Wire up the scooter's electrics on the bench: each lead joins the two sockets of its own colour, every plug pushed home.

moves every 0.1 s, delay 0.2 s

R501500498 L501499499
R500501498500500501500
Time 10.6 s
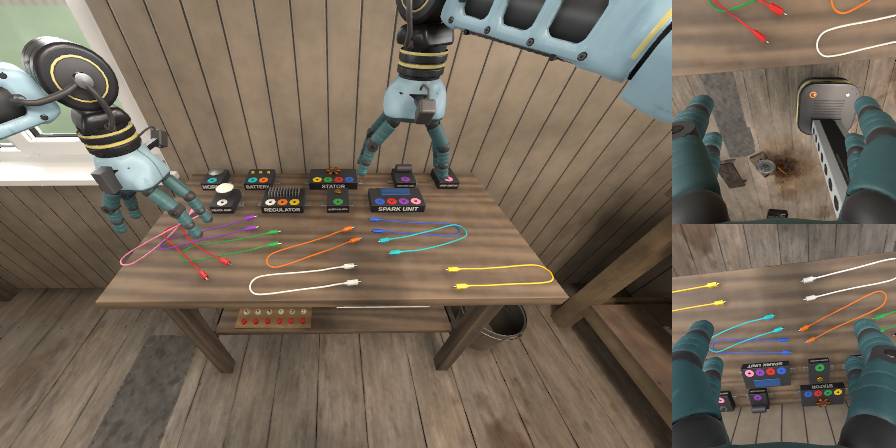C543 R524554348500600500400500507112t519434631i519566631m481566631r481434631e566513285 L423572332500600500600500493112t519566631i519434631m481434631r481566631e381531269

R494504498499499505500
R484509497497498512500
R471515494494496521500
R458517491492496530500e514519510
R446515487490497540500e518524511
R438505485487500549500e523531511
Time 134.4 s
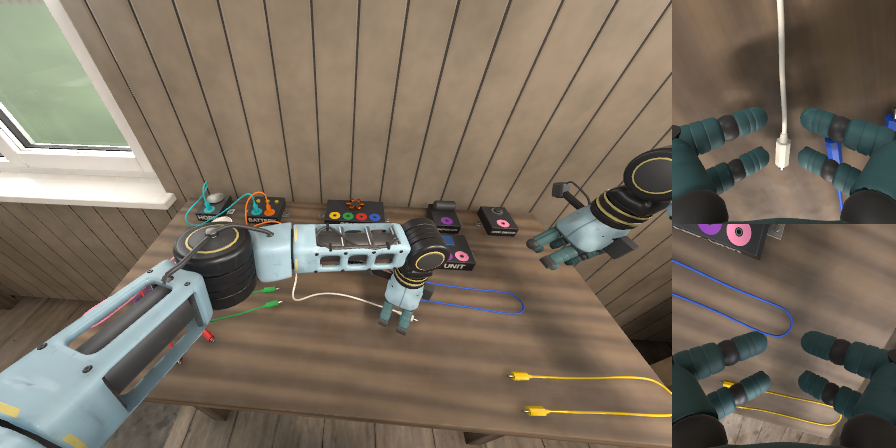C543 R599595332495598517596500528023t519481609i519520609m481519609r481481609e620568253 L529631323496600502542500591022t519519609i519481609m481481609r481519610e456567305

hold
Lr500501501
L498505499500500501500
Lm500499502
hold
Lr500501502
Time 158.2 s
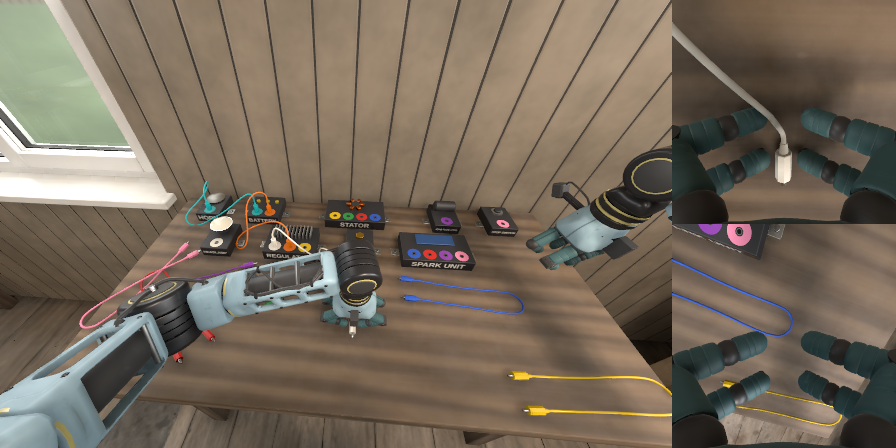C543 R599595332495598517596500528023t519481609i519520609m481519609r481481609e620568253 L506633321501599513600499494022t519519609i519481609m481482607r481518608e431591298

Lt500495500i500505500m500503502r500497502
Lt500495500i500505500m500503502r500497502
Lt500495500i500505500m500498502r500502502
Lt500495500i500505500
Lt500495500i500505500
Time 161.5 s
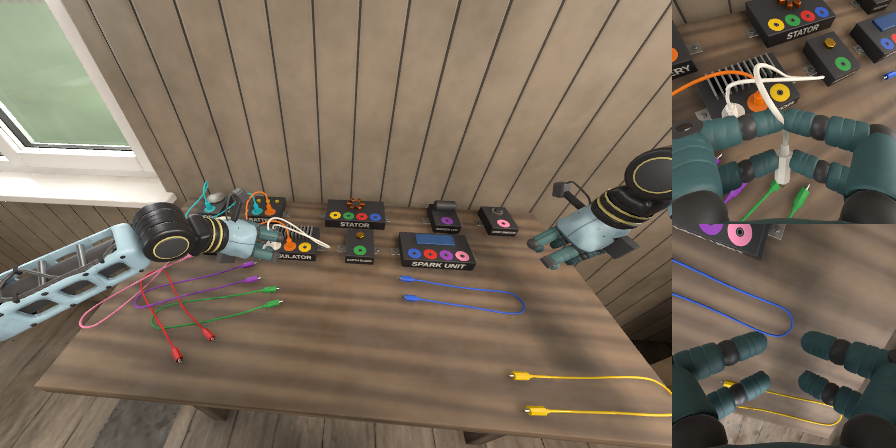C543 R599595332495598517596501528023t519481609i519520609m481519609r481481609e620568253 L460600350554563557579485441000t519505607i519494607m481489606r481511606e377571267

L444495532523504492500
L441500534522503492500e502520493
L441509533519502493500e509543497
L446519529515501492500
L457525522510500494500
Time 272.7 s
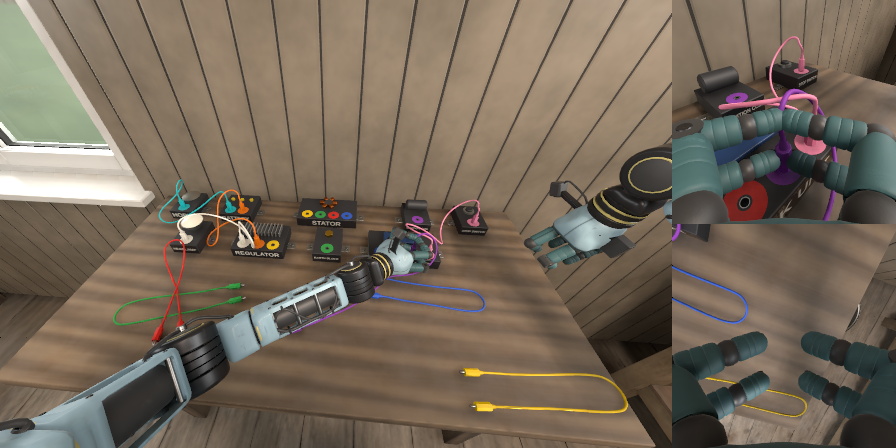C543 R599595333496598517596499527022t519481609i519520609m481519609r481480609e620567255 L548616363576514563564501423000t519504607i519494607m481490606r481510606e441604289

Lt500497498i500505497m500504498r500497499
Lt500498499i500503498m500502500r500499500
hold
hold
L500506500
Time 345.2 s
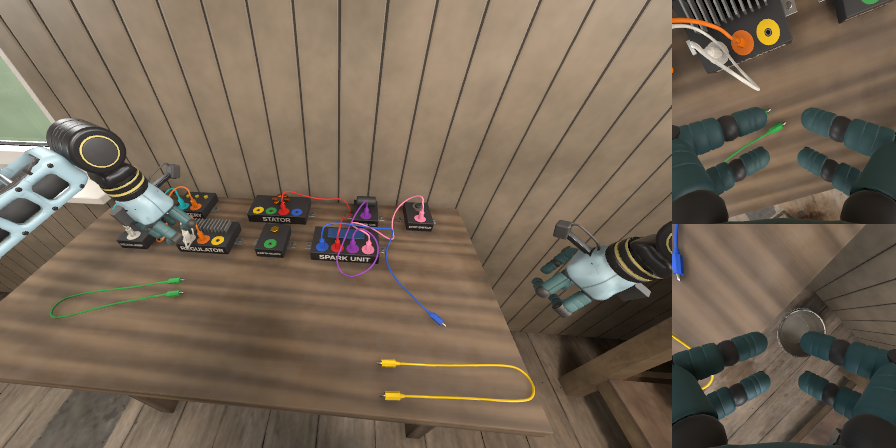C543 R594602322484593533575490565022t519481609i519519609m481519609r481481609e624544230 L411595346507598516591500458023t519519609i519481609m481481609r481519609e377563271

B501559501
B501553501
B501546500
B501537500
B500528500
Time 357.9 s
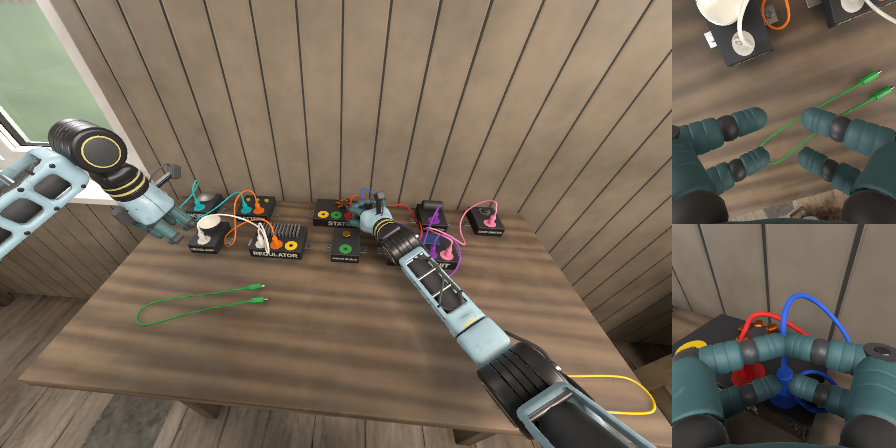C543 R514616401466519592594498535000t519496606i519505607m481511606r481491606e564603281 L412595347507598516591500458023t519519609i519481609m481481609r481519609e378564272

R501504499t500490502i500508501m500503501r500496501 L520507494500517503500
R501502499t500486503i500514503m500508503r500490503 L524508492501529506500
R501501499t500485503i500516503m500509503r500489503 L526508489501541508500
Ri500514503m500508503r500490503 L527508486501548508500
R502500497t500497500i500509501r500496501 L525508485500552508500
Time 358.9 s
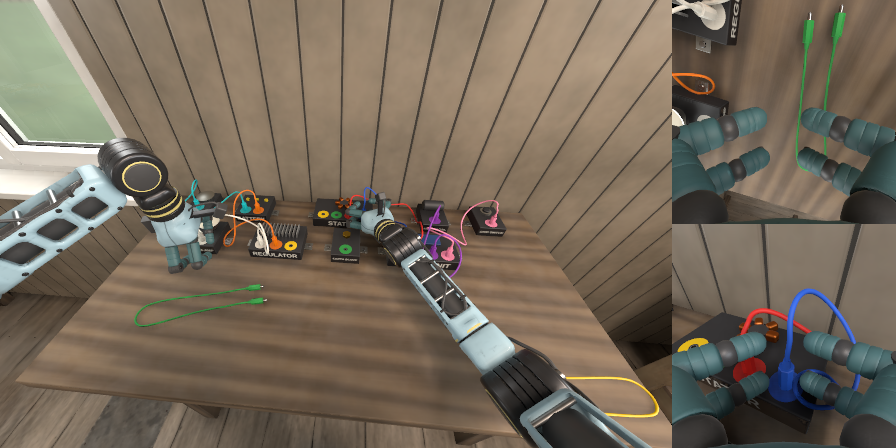C543 R515615397467520592594498534024t519481609i519521609m481520609r481480609e565605277 L428601337504599512511511401023t519519609i519481609m481481609r481519609e380566273

R513455470496500499500i500499500 L512506486499555506500
R516441466490500497500 L511506486499555506500
R525441461483500495500 L510506487498555506500e502498504
R536451458477500493500 L509506488498555506500e502499504
R548470457473500492500 L508506490498555505500
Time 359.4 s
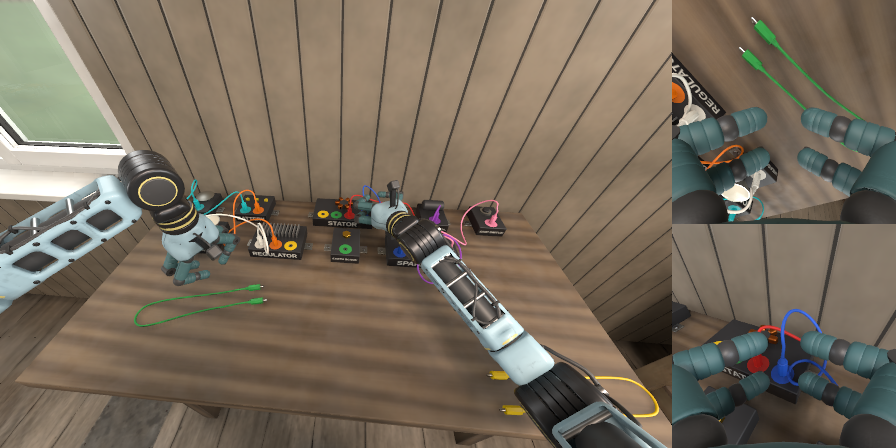C543 R520600386468527591594499534022t519481609i519519609m481519609r481480609e576605273 L433604332502600508434507426023t519519609i519481609m481481609r481519609e380567274

R556486458471500491500 L507506491498556504500
R561497459469500491500e538469496 L506506492497556504500
R563502460468501491500e533469496 L506507494497555504500
R564504460467502490500 L506508496497555503500
R565504459467502490500 L506509497497555503500
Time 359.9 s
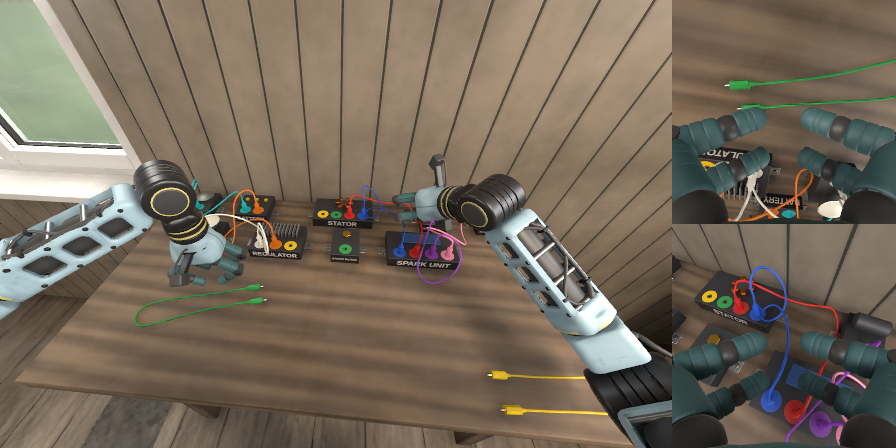C543 R542591368474563573594501533022t519481609i519519609m481519609r481480609e594593273 L436607328500600504400500500023t519519609i519481609m481481609r481519609e381567275

R566504458468502490500 L507511498497555502500
R567504457469502491500 L507512499497555502500
R568503456472502491500e525471487 L508515500497555502500
R569503455474502492500e531464478 L509517501498553501500
R567502456481502494500e531466471 L510521501498547500500
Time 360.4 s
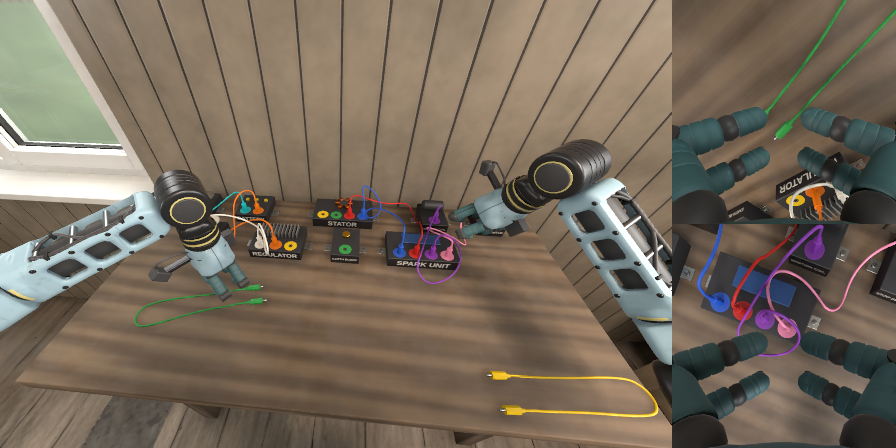C543 R571594350487592538596501530022t519481609i519519609m481519609r481480609e606583270 L439612327497600500432498573023t519519609i519481609m481481609r481519609e383569278

R561501460487502496500e527474465 L511524500499538500500
R548500468e519483470 L510525499499525500500
R533499477 L508523498500512500500
R518499487 L505516498
hold
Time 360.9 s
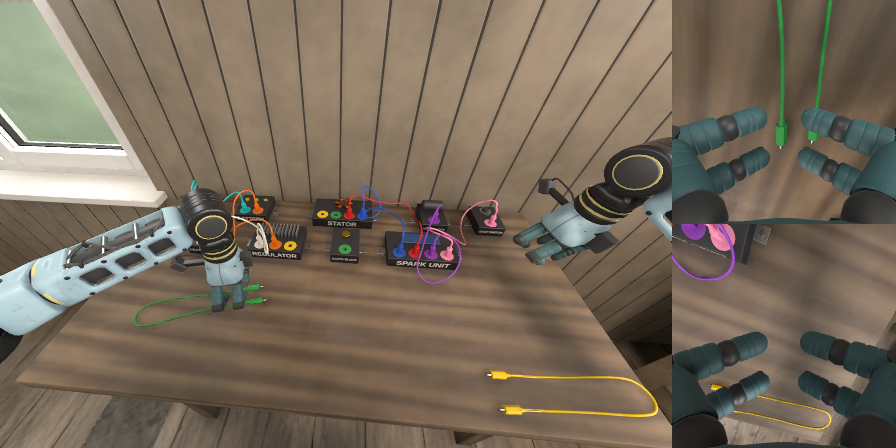C543 R596595334495598517596501527022t519481609i519519609m481519609r481480609e618570257 L443621328496600499484501599023t519519609i519481609m481481609r481519609e385572280

R502499498
hold
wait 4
R498500499
hold
hold
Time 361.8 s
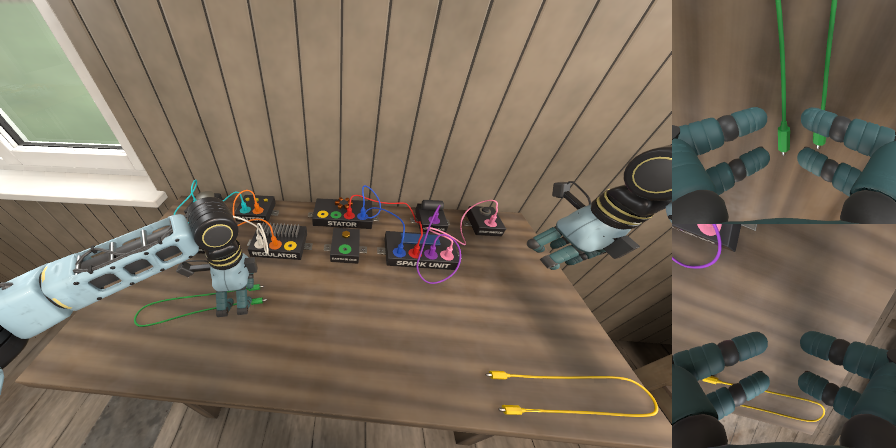C543 R599595332495599516596500527022t519481609i519519609m481519609r481480609e620569254 L444624328497600499486500599023t519519609i519481609m481481609r481519609e386574280

hold
L501501499500500503500
L503502499499500507500
L506504499499501512500
L508505499499501515500
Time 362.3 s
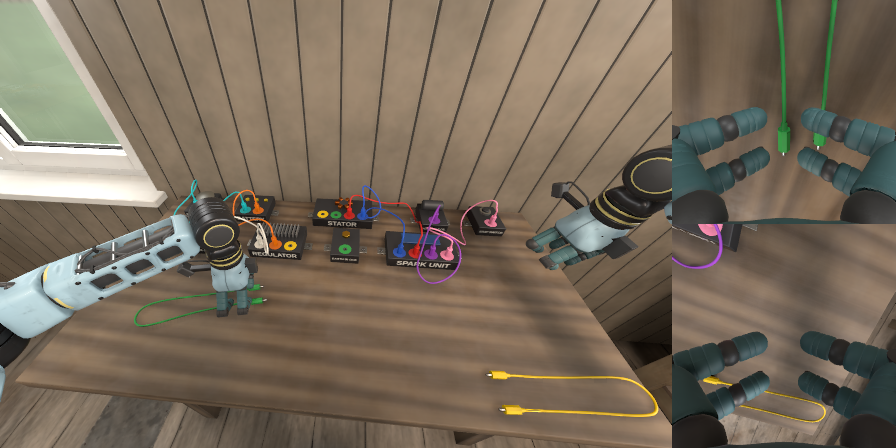C543 R599595332495599516596500527022t519481609i519519609m481519609r481480609e620569254 L444625328495600499486500599023t519519609i519481609m481481609r481519609e387574281

L508507499499501517500e525502524
L508509499499501516500e524497523
L505512499499501512500e518496517
L503513499e511497510
L500512499e505497505
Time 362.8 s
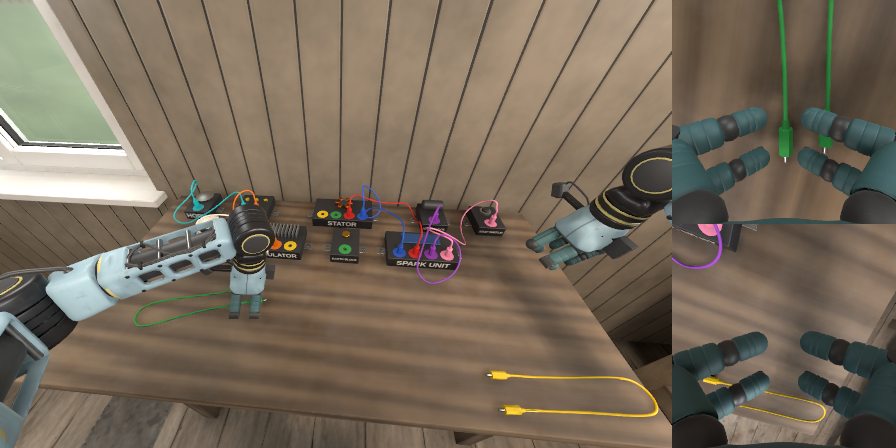C543 R599596332495599516596500527022t519481609i519519609m481519609r481480609e620569254 L447628327473596497487500599023t519519609i519481609m481481609r481519609e395575289

L499508499e501495503
L498505495500500500500e498497500
L496502491
L495501485
L493501480
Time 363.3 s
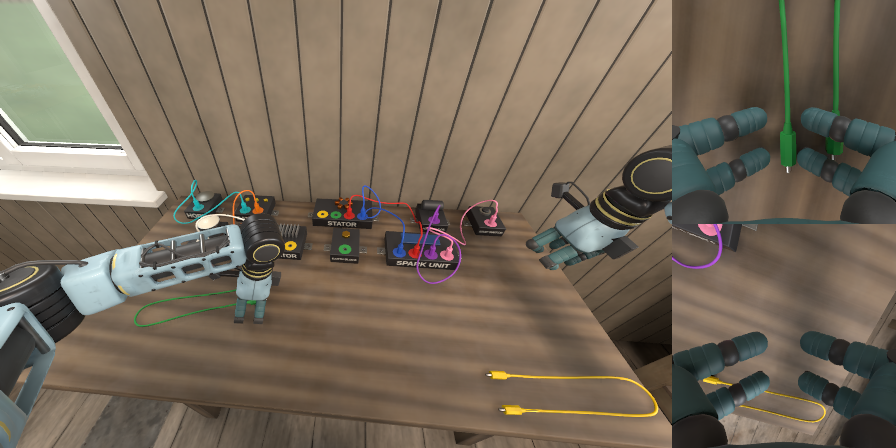C543 R599595332495599516596500527022t519481609i519519609m481519609r481480609e620569254 L447631327469595497487499599023t519519609i519481609m481481609r481519609e397574292

L492501478r500501500
L492501477m500499501
L493501480
L494500484m500498501
L496496490r500500501
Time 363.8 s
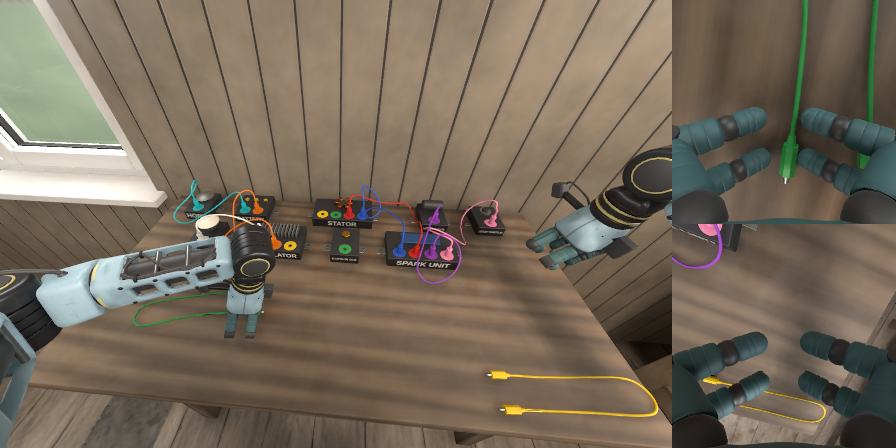C543 R599595332495599516596501527022t519481609i519519609m481519609r481480609e620569254 L445631319470595497487499599023t519519609i519481609m481482608r481519609e393573288

L497492496
L498487502499504497500
L498485506499508493500m500501500
L499487508498513489500m500501500
L499490508498516486500
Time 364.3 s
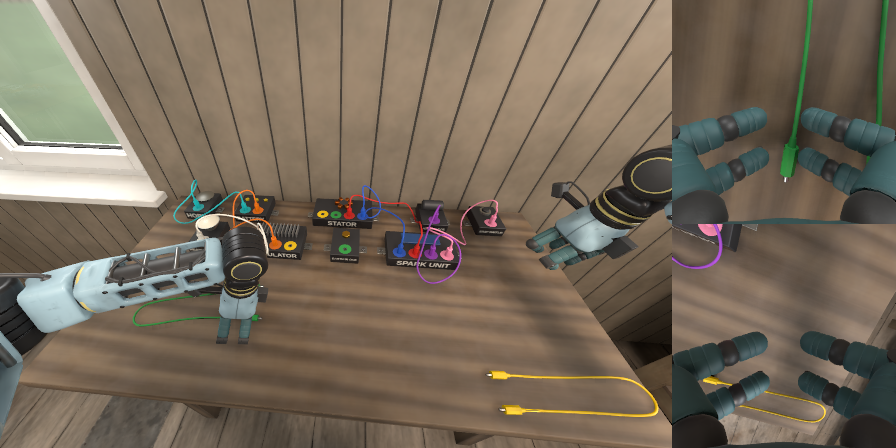C543 R599595332495599516596501527022t519481609i519519609m481519609r481480609e620569254 L444629317471596497490500599023t519519609i519481609m481480609r481519609e391572286

L499492509499518485500
L499493509500518485500
L499495507501515488500
L499496505501511491500
L499497502501506495500
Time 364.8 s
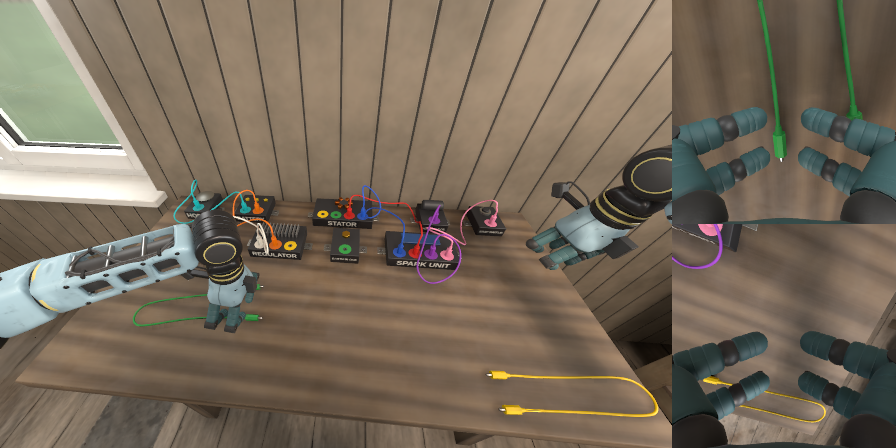C543 R599595332495599516596501527022t519481609i519519609m481519609r481480609e620569254 L444625321491600500514502599023t519519609i519481609m481481609r481519610e385569281

hold
hold
L500500499
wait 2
L500503497500497500500
L500507495500495500500
L500513493500491500500
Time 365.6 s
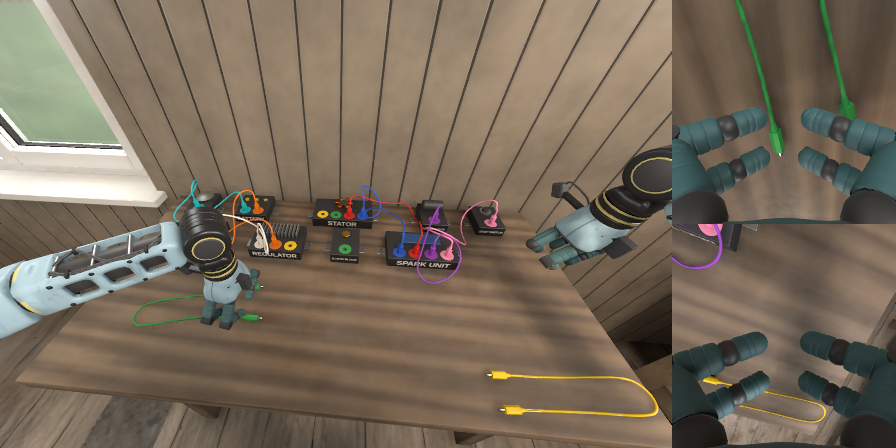C543 R599595332495599516596500527022t519481609i519519609m481519609r481480609e620569254 L444624322497600501522500598023t519519609i519481609m481481609r481519610e383567278

L500518492500489500500
L500520492500490500500
L500520494500493500500
L500516497
L500512498
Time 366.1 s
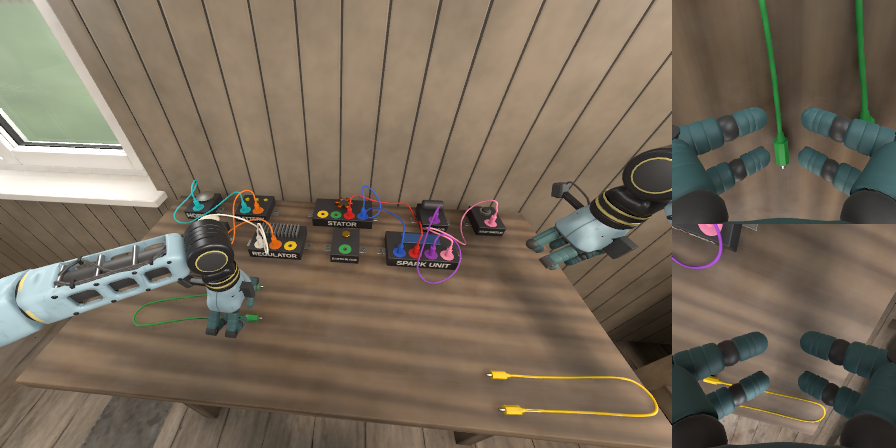C543 R599595332495599516596500527022t519481609i519519609m481519609r481480609e620569254 L444630320496600500510500600023t519519609i519481609m481481609r481519610e382569277

hold
Lm500499501
hold
Lm500498502
hold
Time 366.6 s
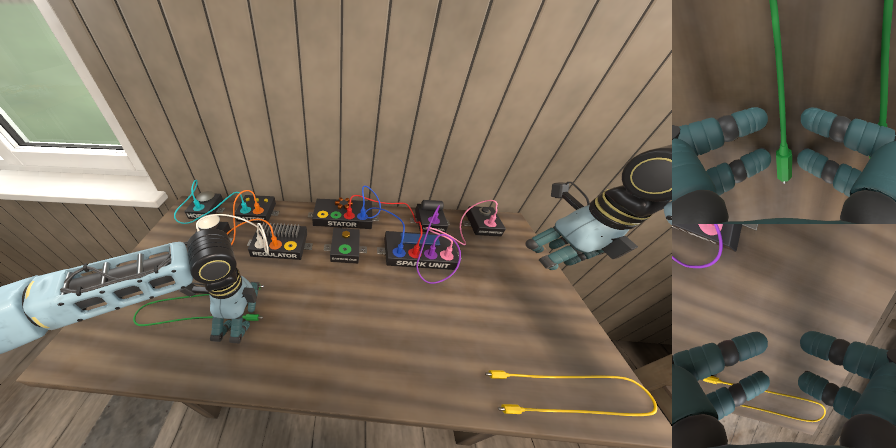C543 R599596332495598517596500527022t519481609i519519609m481519609r481480609e620569254 L444633319497600501507500600022t519519609i519481609m481482608r481519608e382570277

hold
Lt500495501i500505501m500503502r500496502
Lt500495500r500496501
Lt500495500m500504501
L499505499t500495500i500505500m500504501r500496501
Lt500495500i500505500
Lm500503502r500497502
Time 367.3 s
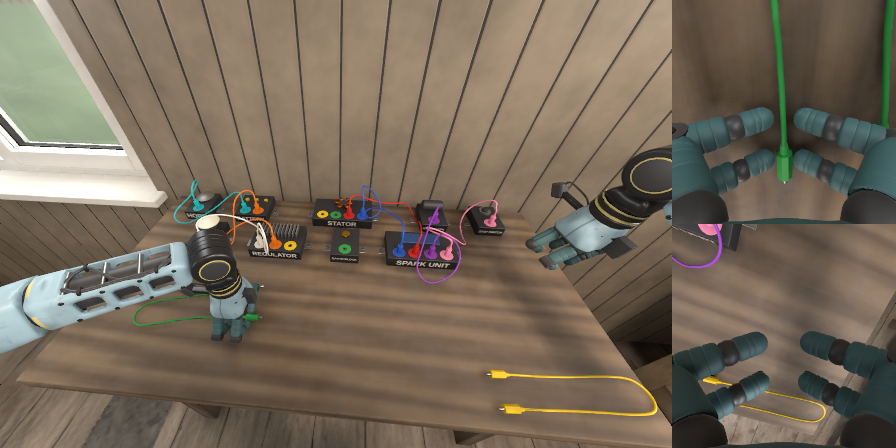C543 R599595332495598517596501527022t519481609i519519609m481519609r481480609e619569254 L444634319497600500507500600012t519514609i519486609m481485607r481515608e382571277

Lt500496501i500504501m500498502r500502502
Lt500496501i500504501
Lt500495501i500504501
Lt500495501i500504501
Lt500497500i500505500
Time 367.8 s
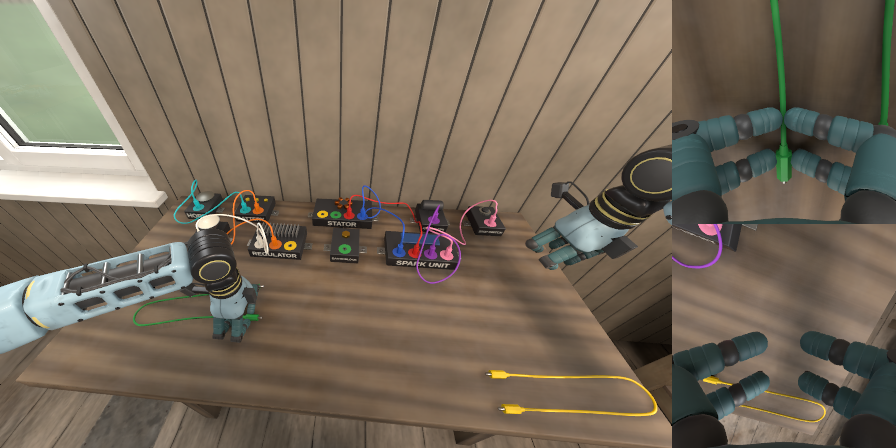C543 R599595332495598516596501527022t519481609i519519609m481519609r481480609e619569254 L444634319497600501507500600000t519507609i519491609m481487607r481513607e382571277

Lt500494495i500510493m500509495r500491495
Lt500488489i500518483m500518486r500482486
Lt500484483i500523474m500523477r500477477
Li500522476m500522479r500479479
Li500521477m500521480r500479480
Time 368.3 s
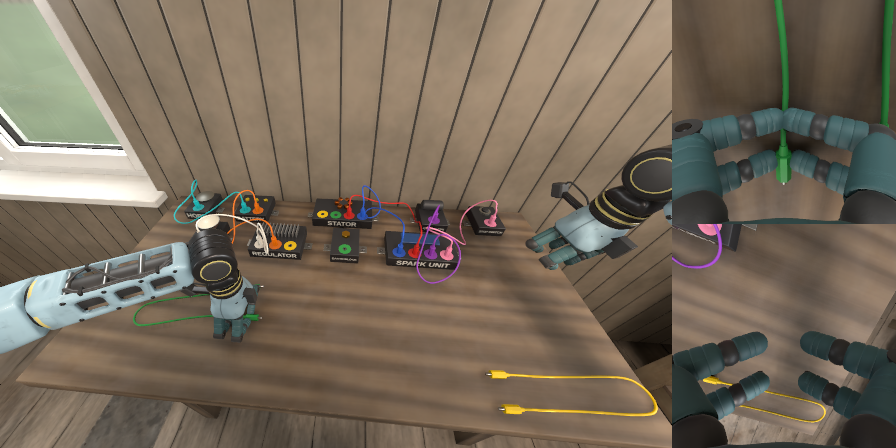C543 R599595332495599516596501527022t519481609i519519609m481519609r481480609e619569254 L444634319496600500507500600000t519505608i519494608m481489606r481511606e383571277

Lt500486486i500520478m500521481r500480481
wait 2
L499495499
L499485499500499500500
L499470499501496499500
L497458499502491497500
L493449498503480494500m500521479
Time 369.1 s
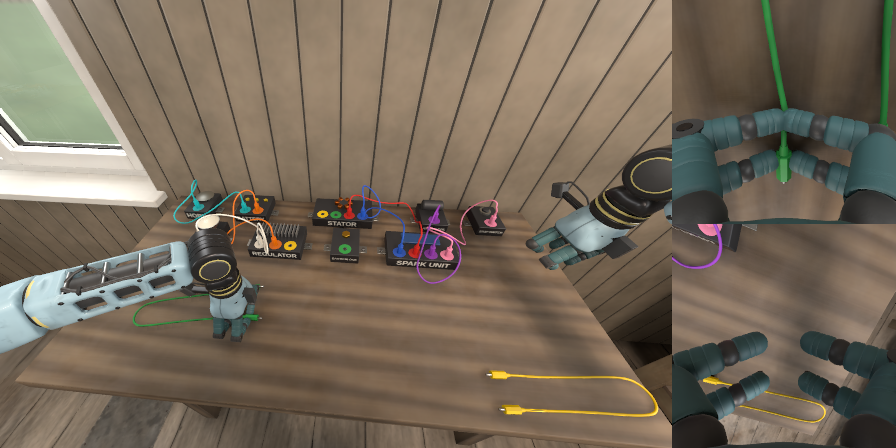C543 R599595332495599516596500527022t519481609i519519609m481519609r481480609e620569254 L444632319497600500506500600000t519505607i519494607m481489607r481511606e383570277

L490446498504470491500
L488447497504461488500
L487451497503457486500
L487455497501454484500r500479480
L488456499500454482500
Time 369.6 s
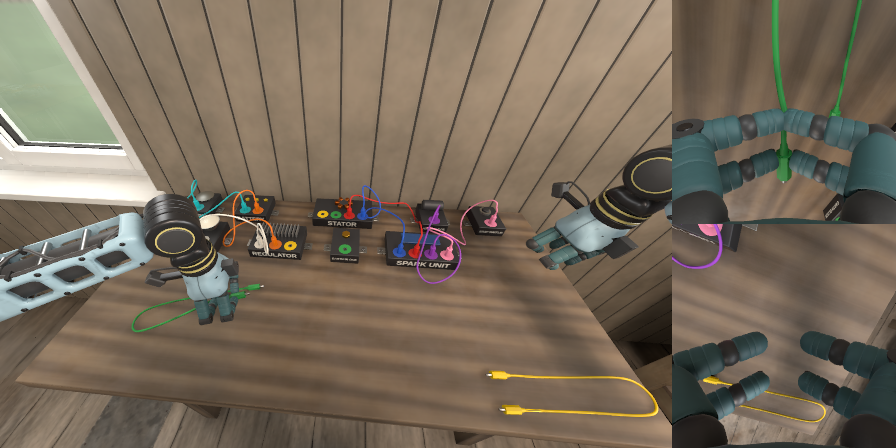C543 R599595332495599516596501527022t519481609i519519609m481519609r481480609e620569254 L442612319505600506474496597000t519505607i519494607m481489607r481511606e377562270

L489457500498454481500
L490457500496455480500
L491457500494455479500
L492456501493456479500
L493455502491456478500
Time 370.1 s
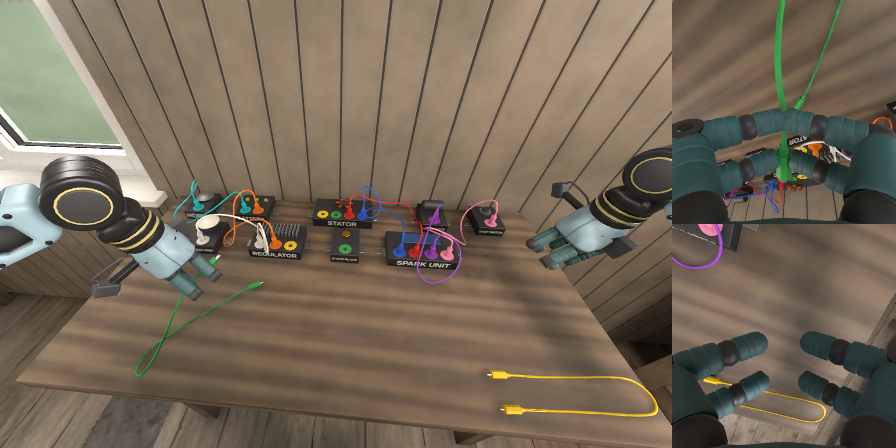C543 R599595332495599516596501527022t519481609i519519609m481519609r481480609e620569254 L437592319524596516419510558000t519505607i519494607m481489607r481511606e372554256

L493454503490457477500
L494454504488457476500
L495454504486458476500
L496454505484459476500
L497453505482459475500
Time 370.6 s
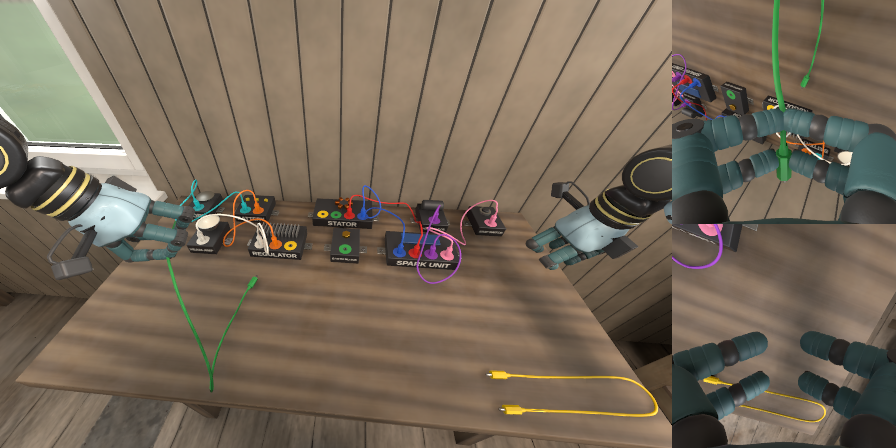C543 R599595332495599516596500527022t519481609i519519609m481519609r481480609e620569254 L435573320541588526410543494000t519504607i519494607m481489607r481511606e370549247

L497453506480460475500
L497453506479461474500
L496454507478462474500
L496454507477462473500
L495454507475463473500
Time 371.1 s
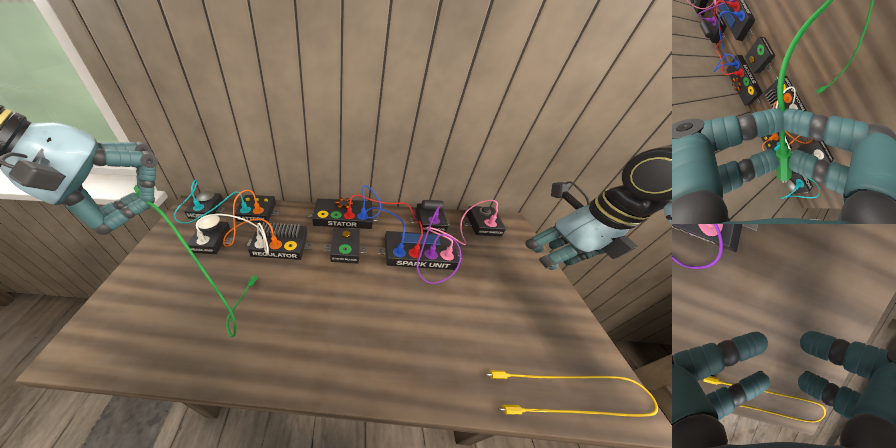C543 R599595332495599516596500527022t519481609i519519609m481519609r481480609e620569254 L433552323554578533453560435000t519504607i519494607m481489607r481511606e371549249

L494454508474464472500e505499520
L493454508473466472500e506497520
L492455508473467471500
L493456506471468471500
L494457505470469471500
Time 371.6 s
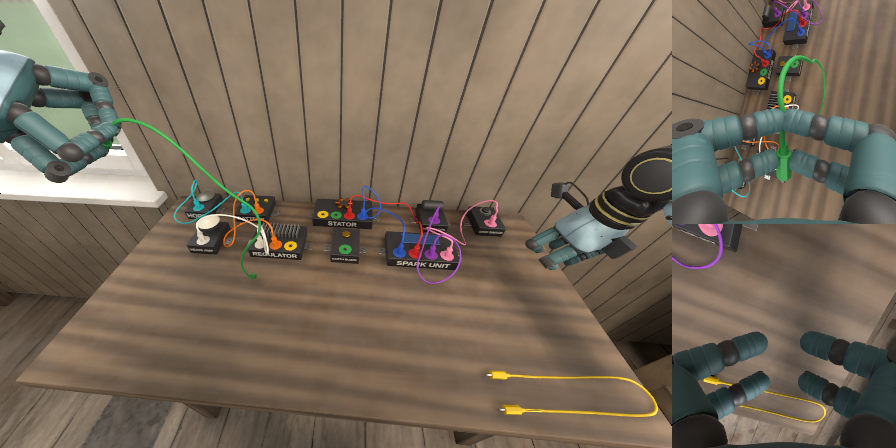C543 R599596332495599516596500527022t519481609i519519609m481519609r481480609e620569254 L431532327564567538519534408000t519504607i519495607m481489607r481511606e372549257

L500458500467472470500
L509460494467477471500
L528470481470488477500
L547481469475499484500
L560491461481510491500e508494515
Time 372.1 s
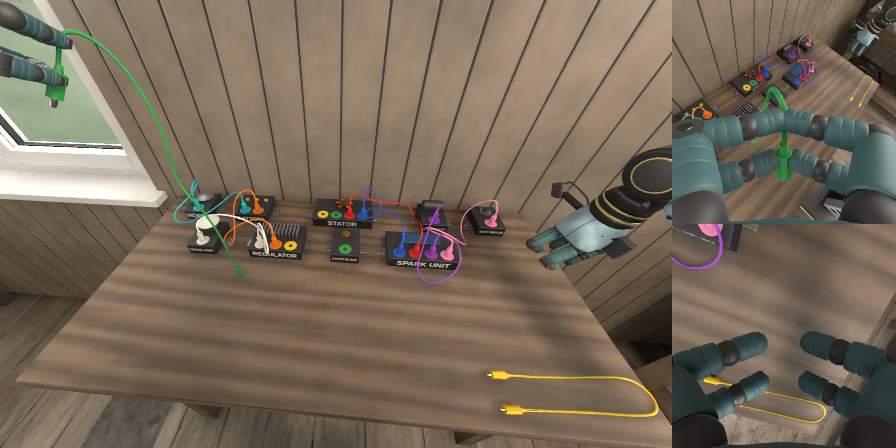C543 R599595332495599516596500527022t519481609i519519609m481519609r481480609e620569254 L430513328573555540560475424000t519504607i519495607m481489607r481511606e375546266

L564497458486516495500
L563500459488519497500
L557501462489519498500
L548501467491517498500i500520478
L539501473493514498500
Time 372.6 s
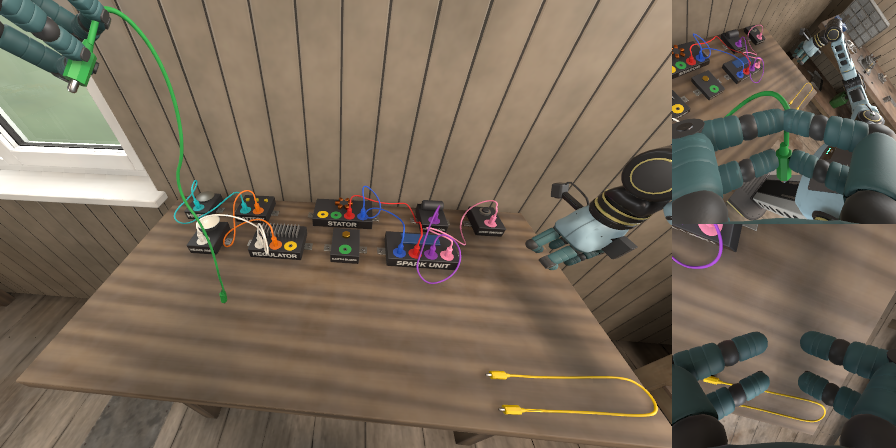C543 R599596332495599516596500527022t519481609i519519609m481519609r481480609e620569254 L454508313584552516547445431000t519504607i519495607m481489607r481511606e379543274

L528501479495510498500
L519501486496507498500
L510500491
hold
hold
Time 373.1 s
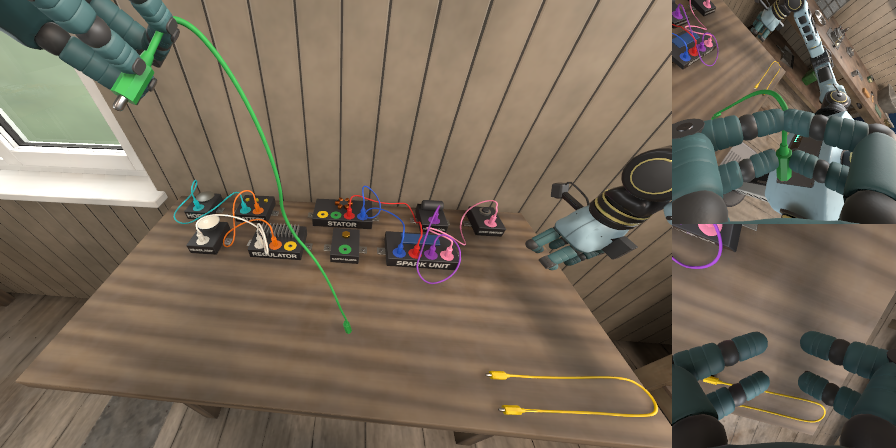C543 R599596332495599516596500527022t519481609i519519609m481519609r481480609e620569254 L470509302586551494532437429000t519504607i519495607m481489607r481511606e384542281

hold
hold
hold
L501505505
L504512513
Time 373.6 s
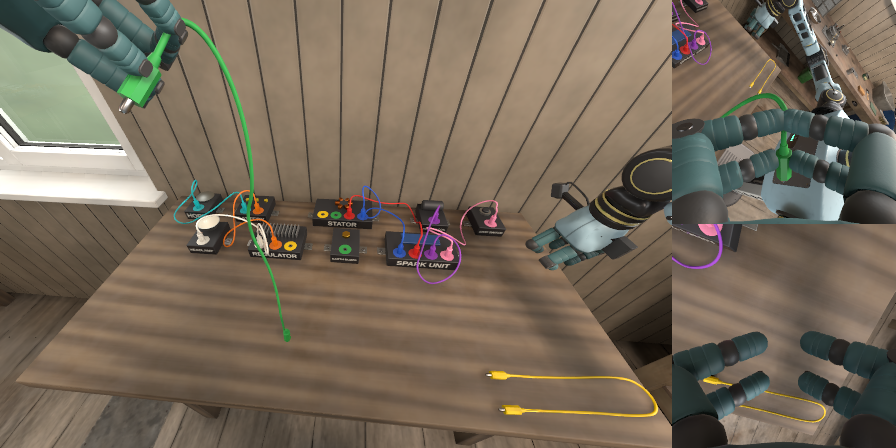C543 R599596332495599516596500527022t519481609i519519609m481519609r481480609e620569254 L471509301586550492531436430000t519504607i519495607m481489607r481511606e385542282

L508524525502500500500
L512533536504499500500
L515543547507497499500e501516504
L517548554511495499500
L517552557514494498500
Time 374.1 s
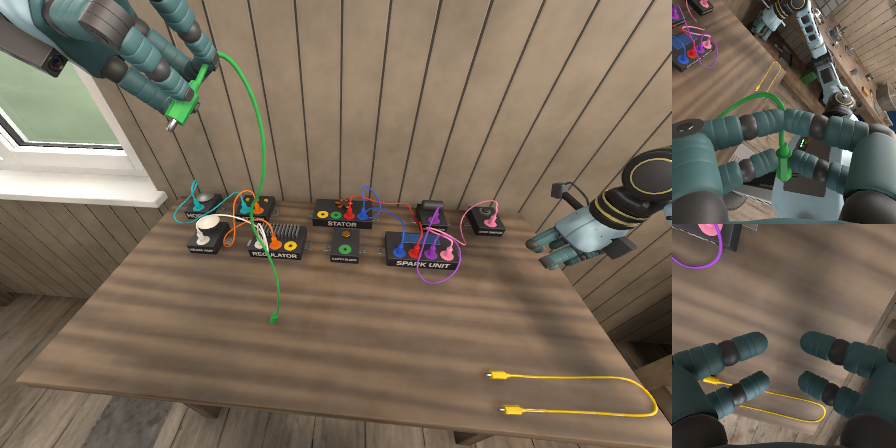C543 R599596332495599516596500527022t519481609i519519609m481519609r481480609e620569254 L474516309586550493531437429000t519504607i519495607m481489607r481511606e386546283

L517553557516493498500
L517553557517493498500
L517552556518492498500
L517551556518492498500
L517551556519491498500e510522508
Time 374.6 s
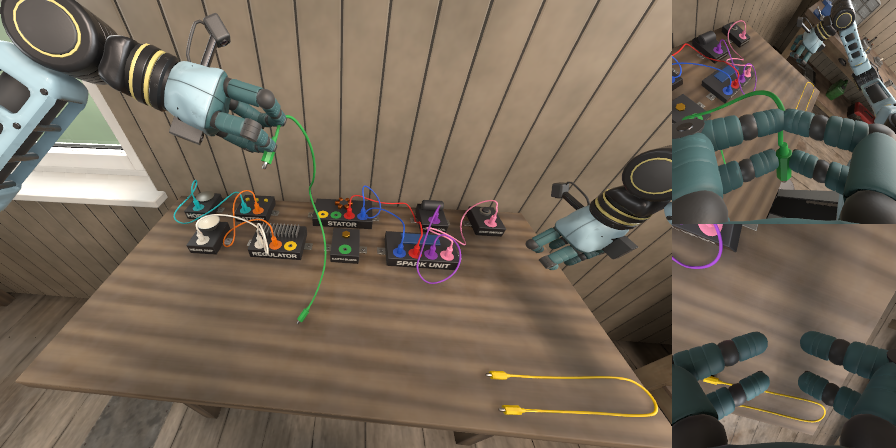C543 R599596332495599516596500527022t519481609i519519609m481519609r481480609e620569254 L481537334588548509535450421000t519504607i519495607m481489607r481511606e387554286

L517551556519491498500e512521509
L517551556520491498500
L517551556519491498500
L517552555519491497500
L517553555518491497500
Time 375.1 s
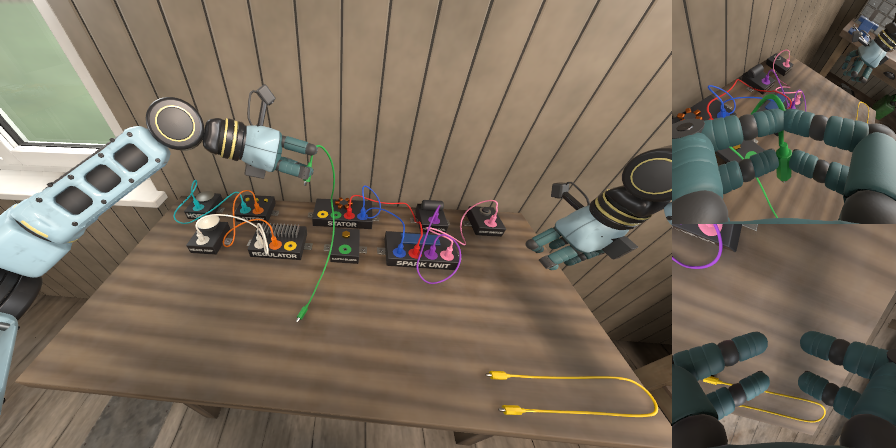C543 R599596332495599516596500527022t519481609i519519609m481519609r481480609e620569254 L489559359587540530543471414000t519504607i519495607m481489607r481511606e392564290

L517554555517491497500
L516557553516492498500
L515560550514493498500
L513560544511494498500
L511557537508494499500
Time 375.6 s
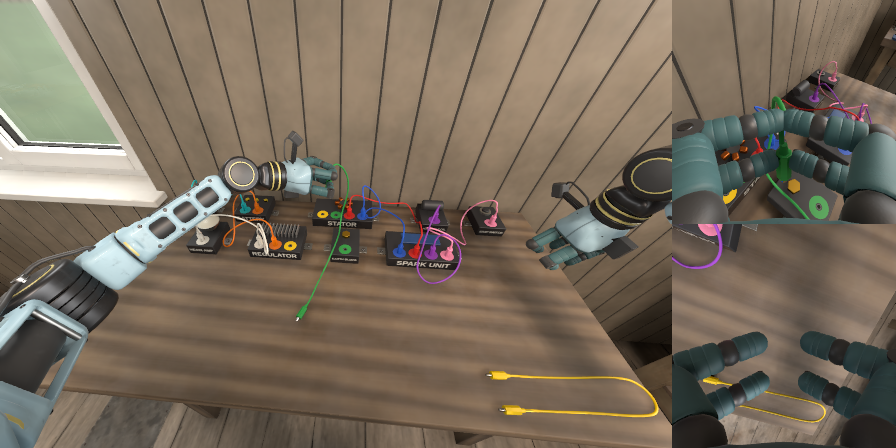C543 R599595332495599516596500527022t519481609i519519609m481519609r481480609e620569253 L497582384584526548552491415000t519504607i519495607m481489607r481511606e406578296

L508546526
L505533516
L502518508
hold
hold
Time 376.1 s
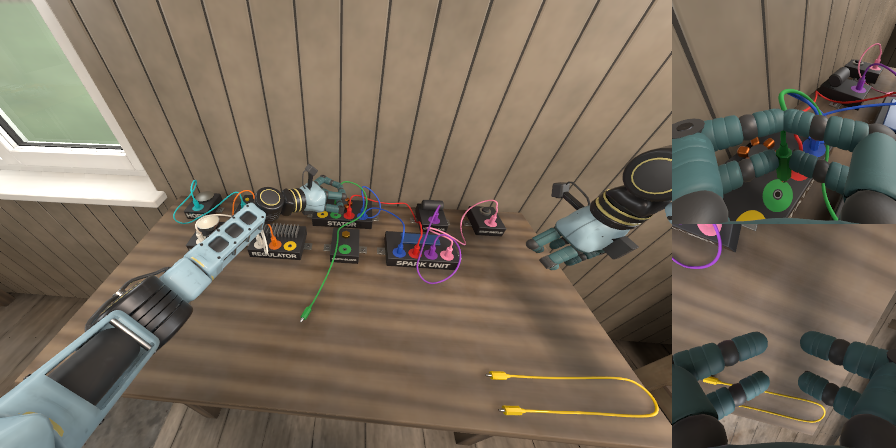C543 R599596332495599516596500527022t519481609i519519609m481519609r481480609e619569253 L501604399581520555556500417000t519504607i519495607m481489607r481511606e426589298

hold
hold
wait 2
L498498499
hold
hold
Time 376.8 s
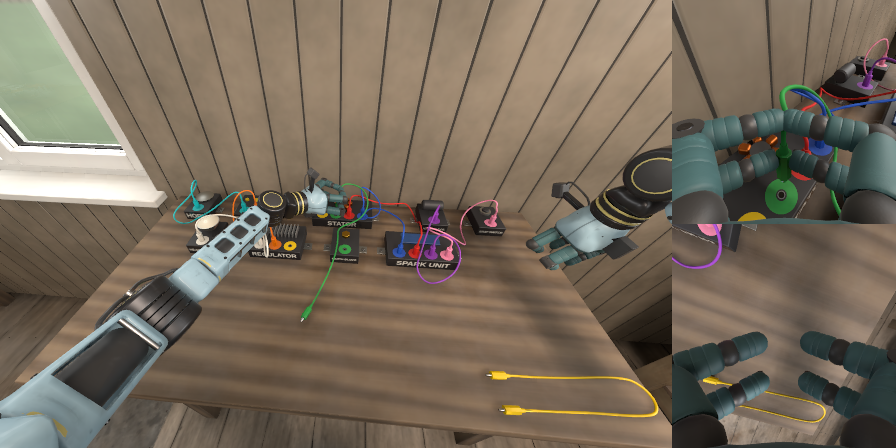C543 R599596332495599516596501527022t519481609i519519609m481519609r481480609e619569253 L501606400581520556557500418000t519504607i519495607m481489607r481511606e429590298

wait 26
Lt500486487
hold
hold
hold
hold
hold
hold
hold
hold
hold
hold
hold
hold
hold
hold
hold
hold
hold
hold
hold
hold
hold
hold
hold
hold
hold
L498503498
L498507498
L497509498
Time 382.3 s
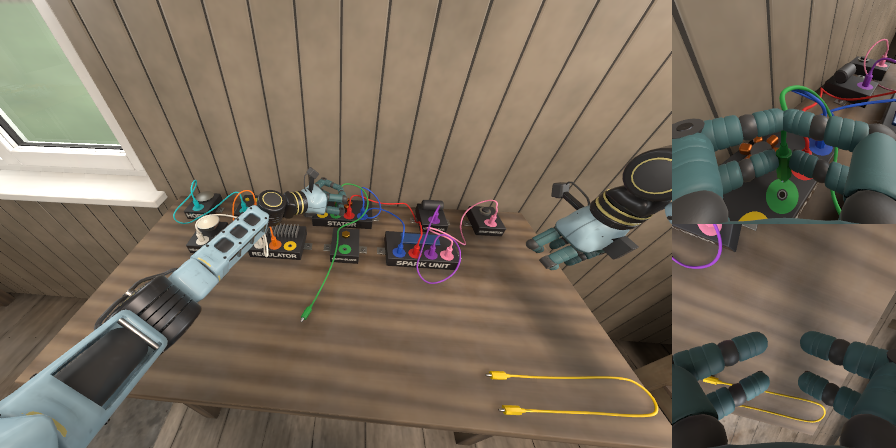C543 R599596332495599516596501527022t519481609i519519609m481519609r481480609e619569253 L501606400581520556557500418000t519504607i519494607m481489607r481511606e429590298

L497510499
L497510499
L498509499
L499507499
L500506499
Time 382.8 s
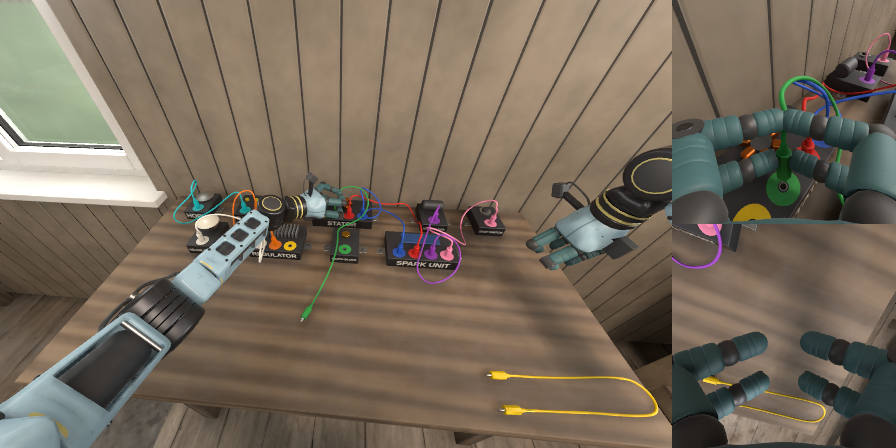C543 R599596332495599516596501527022t519481609i519519609m481519609r481480609e619569253 L500610400581520556557500418000t519504607i519495607m481489607r481511606e430591298

L500505499
L500504499
L499504499
L498504498
L497505497
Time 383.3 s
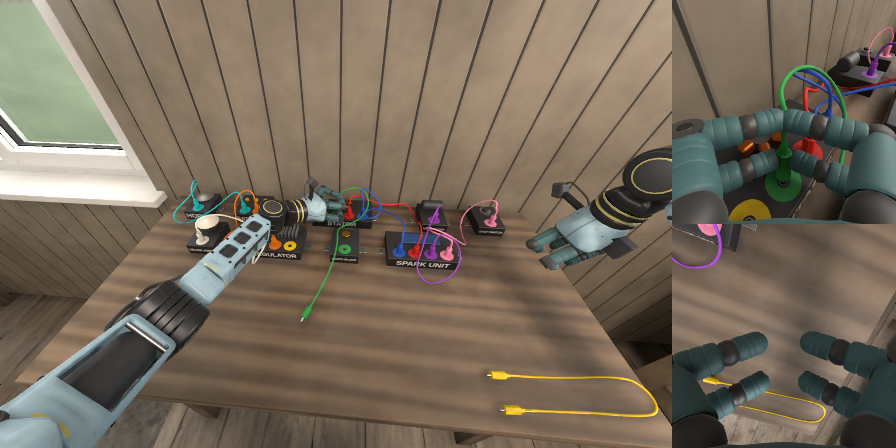C543 R599596332495599516596501527022t519481609i519519609m481519609r481480609e619569253 L501613401581520556557500418000t519504607i519494607m481489607r481511606e432591297

L496507497
L495508496
L495510496
L495512497
L496513497
